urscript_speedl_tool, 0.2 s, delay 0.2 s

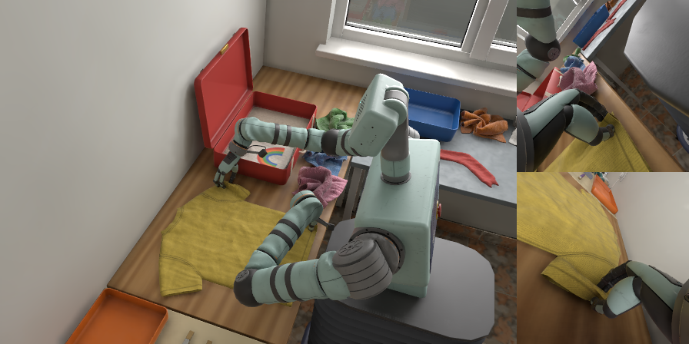R -53 1158 1235, 0 100 0, -76 0 -65, 19, tips 13 27 102, 17 56 104, 4 61 104. L 221 1159 1049, 0 100 0, -33 0 -94, 15, tips 13 -29 102, 18 -54 103, 4 -58 104. Base. Camera 1171, 3 67 75, 100 -4 0

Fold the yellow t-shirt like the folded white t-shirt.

speedl(in_tool([0.001, 0.011, -0.003, 0.00, 0.00, 0.00]), a=5) # right
rq_move(255) # right
set_thumb([-0.005, -0.030, 0.020]) # right
set_index([0.002, 0.014, 0.008]) # right
set_middle([0.000, 0.000, 0.007]) # right
speedl(in_tool([0.001, 0.011, 0.007, 0.00, 0.00, 0.00]), a=5) # left
rq_move(255) # left
set_thumb([-0.005, 0.009, 0.015]) # left
set_index([0.004, 0.000, 0.009]) # left
set_middle([0.000, 0.000, 0.005]) # left
set_base([0.000, 0.000, 0.00])
